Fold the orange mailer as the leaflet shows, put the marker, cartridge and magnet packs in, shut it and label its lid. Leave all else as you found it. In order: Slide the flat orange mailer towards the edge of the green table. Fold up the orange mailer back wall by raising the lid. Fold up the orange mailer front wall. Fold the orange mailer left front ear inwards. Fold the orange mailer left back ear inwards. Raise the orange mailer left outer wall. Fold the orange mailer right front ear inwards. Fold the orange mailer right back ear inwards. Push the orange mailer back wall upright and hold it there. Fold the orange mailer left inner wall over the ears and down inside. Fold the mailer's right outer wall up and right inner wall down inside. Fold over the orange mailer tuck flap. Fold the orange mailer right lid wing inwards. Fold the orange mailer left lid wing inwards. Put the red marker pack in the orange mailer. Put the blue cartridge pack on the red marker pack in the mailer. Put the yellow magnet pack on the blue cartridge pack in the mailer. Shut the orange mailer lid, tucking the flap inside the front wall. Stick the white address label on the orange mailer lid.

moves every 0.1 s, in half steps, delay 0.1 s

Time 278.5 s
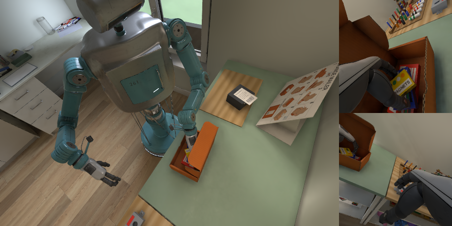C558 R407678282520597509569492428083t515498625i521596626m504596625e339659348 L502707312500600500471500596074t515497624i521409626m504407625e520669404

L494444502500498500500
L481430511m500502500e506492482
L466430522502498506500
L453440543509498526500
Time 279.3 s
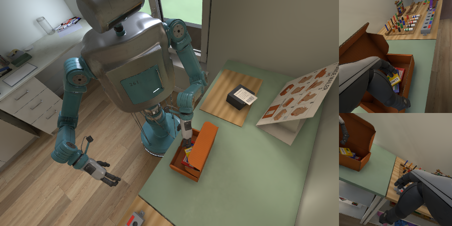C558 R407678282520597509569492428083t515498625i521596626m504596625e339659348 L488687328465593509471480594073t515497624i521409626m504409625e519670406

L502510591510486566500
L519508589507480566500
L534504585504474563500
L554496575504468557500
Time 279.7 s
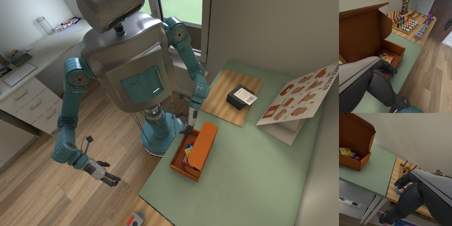C558 R407678282521597509569492428083t515498625i521596626m504596625e339659348 L488687347425566507474462589073t515497624i521409626m504409625e517674430

L574486561506462553500
L595470537511456546500
L607458513517454538500
L610448487522458526500
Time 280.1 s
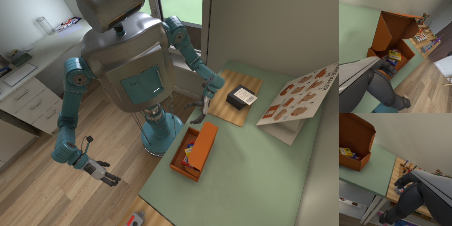C558 R407678282521597509569492428083t515498625i521596626m504596625e339659348 L504682357408536484466446577073t515497624i521409626m504409625e515671449

L607446465526462517500
L600444448529466509500e573480429
L591444434532470504500
L578450422537472500500
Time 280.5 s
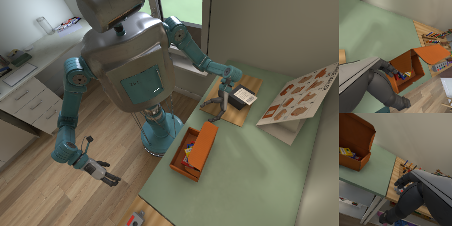C558 R407678282520597509569492428083t515498625i521596626m504596625e339659348 L526670348411530466455429554073t515497624i521409626m504409625e527668441

L558460415537474500500
L522478415527480500500
L489496420516488500500
L471506427
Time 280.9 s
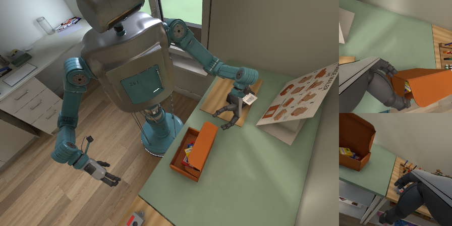C558 R407678282520598509569492428083t515498625i521596626m504596625e339659348 L535664331417538460449419529073t515497624i521409626m504409625e540660420

L469510434
L468510438500498500500
L469510442
L480506465
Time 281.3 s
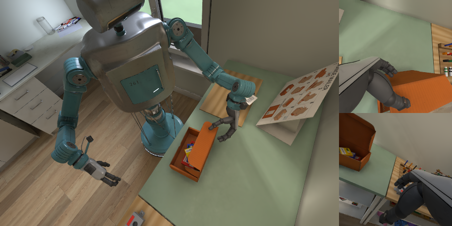C558 R407678282520598509569492428083t515498625i521596626m504596625e339659348 L529666317417539460449418527073t515497624i521409626m504409625e538659408

L492502488
L500500500
hold
hold
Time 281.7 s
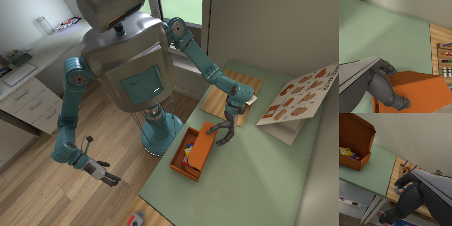C558 R407678282520598509569492428083t515498625i521596626m504596625e339659348 L527666314417539459449418527073t515497624i521409626m504409625e536659404

L485516507497504497500
L469530516495506491500
L462532520493506482500
L465526520489506472500
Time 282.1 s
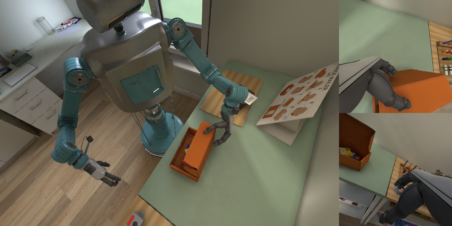C558 R407678282520597509569492428083t515498625i521596626m504596625e339659348 L523670316418541461446421530075t516499624i521409626m504409625e535661406

L466522519487506466500t499497500
L466518516488506465500t498496501
L466518516488504465500
L469520516487504464500t497495501
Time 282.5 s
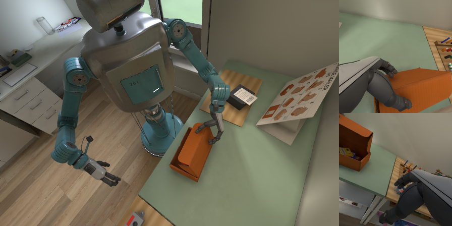C558 R407678282520597509569492428083t515498625i521596626m504596625e339659348 L516674319428556459431439538076t517500624i521409626m504409625e533665414

L471522515487504464500t497494500
L472522514487504464500
L472524514488502465500t496494500
L474526512490502464500t496494500
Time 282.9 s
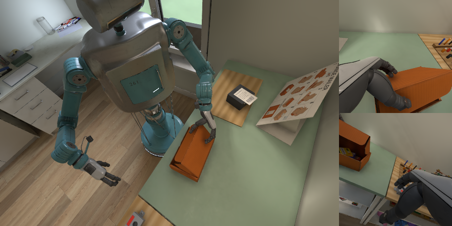C558 R407678282520597509569492428083t515498625i521596626m504596625e339659348 L510679322443569455419462545074t517498624i521409626m504409625e530668420

L476528513488502462500
L478530511487502464500t496494500
L478532511487500464500
L481534511490500464500
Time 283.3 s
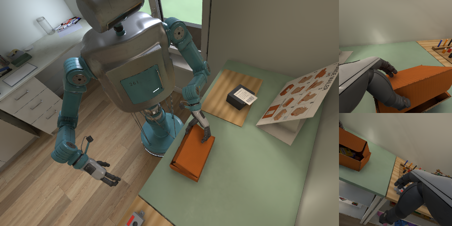C558 R407678282520597509569492428083t515498625i521596626m504596625e339659348 L506684325461577449413488549073t515497624i521409626m504409625e525670426

L484534509490500464500
L484536509490500467500
L484536509496500480500
L485534507506500498500m499502500
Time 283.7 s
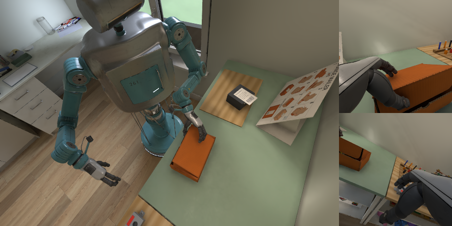C558 R407678282520597509569492428083t515498625i521596626m504596625e339659348 L502691327480580443414513549073t514496624i521409626m505407625e519673431

L491530505513500515500m499504500
L496524501518500527500t500497500m498506500e512496487
L500518500516500528500t501497500m498507500
L500516500513500524500t502497501i500499500m498503501
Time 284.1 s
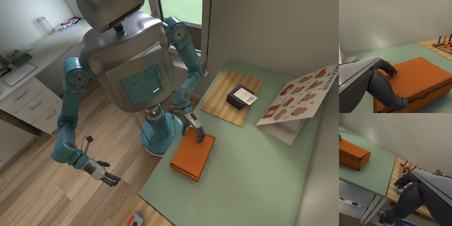C558 R407678282520597509569492428083t515498625i521596626m504596625e339659348 L500695328472582450413500549072t512495624i521409626m505406625e518673431

L500510500507500515500t503503500i500500499m499503500
Lm500502501
Li500501500
Lm499503501
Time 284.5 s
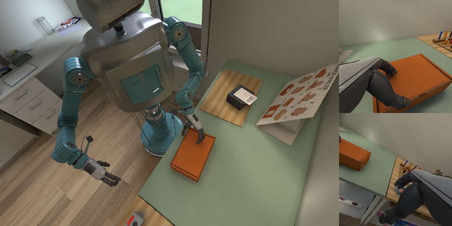C558 R407678282520597509569492428083t515498625i521596626m504596625e339659348 L500696328465581453413491549072t515496624i521409625m505408625e520673430

Lm499503501
L500496500t500494500i500507500m499506500
L502480499t500488500i500511500m499512500
L530466498496508495500t500487500i500511500m500512500
L574468502490520488500t500489500i500512500m500512500
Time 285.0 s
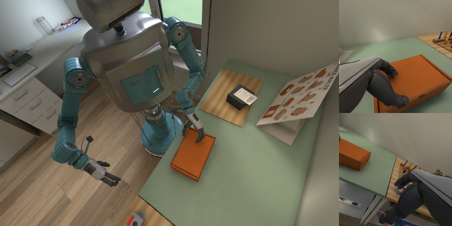C558 R407678282520597509569492428083t515498625i521596626m504596625e339659348 L501693328465581453414491550057t515489624i521418626m504417625e520673429

L612482506484526485500t500490500i500507500m500510500e598440552
L626498507480524486500t500495499i500504499m500502499e595428563
L627510512484524488500t500501500i500502500m500501500e587418557
L625516516491528489500t500498500i500503500m500502500e587406539
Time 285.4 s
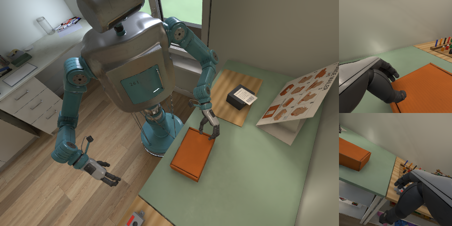C558 R407678282520597509569492428083t515498625i521596626m504596625e339659348 L524691329465579450423506564038t515479624i521426625m504426625e537662438

L612516516502532493500t500493499i500506499
L588514516512532495500t500499500i500502500m500501500
L571510515520530496500t500497500i500503500m500501500
L564510519524530497500t500502501i500498501
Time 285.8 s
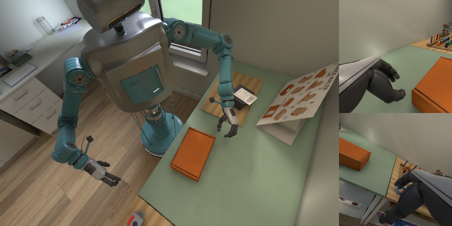C558 R407678282520597509569492428083t515498625i521596626m504596625e339659348 L545694333459583462440507580032t515476624i521430625m504428625e554642442

L560508520530532498500t500497500i500502500
L551508519536536498500t500501500i500498500
L540506518543540497500i500499500
L534506521547542496500
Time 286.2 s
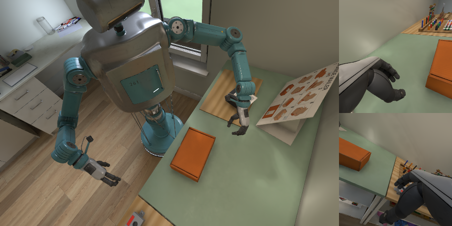C558 R407678282520598509569492428083t515498625i521596626m504596625e339659348 L557697338455589492461488591031t515476624i521430625m504429625e561630434

L532506522550544494500
L531506523552544492500
L529506525553542491500
L528506526553540488500
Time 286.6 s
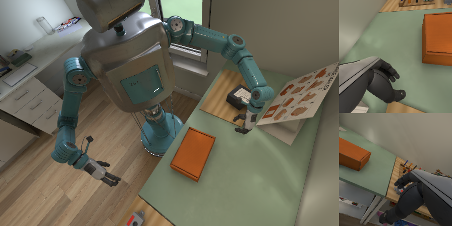C558 R407678282520598509569492428083t515498625i521596626m504596625e339659348 L564698345463585537488456589033t515477624i521429625m504429625e561630418

L526508527552542487500
L526508527552542484500
L526508530552542484500
L528508532551542482500
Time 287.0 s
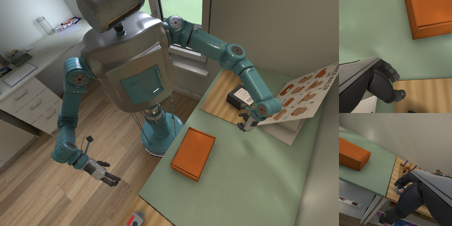C558 R407678282520598509569492428083t515498625i521596626m504596625e339659348 L571698352487566574506426567033t515477624i521429625m504429625e556629398

L529510536550544481500
L530510538548546479500
L531512542547546478500
L534512545546546476500
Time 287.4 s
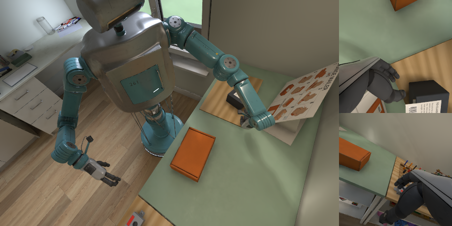C558 R407678282520598509569492428083t515498625i521596626m504596625e339659348 L579698360520536591511407535033t515477624i521429625m504429625e546630383

L536516551543546476500
L537518555540546479500
L527514543527532485500
L513506518512514492500
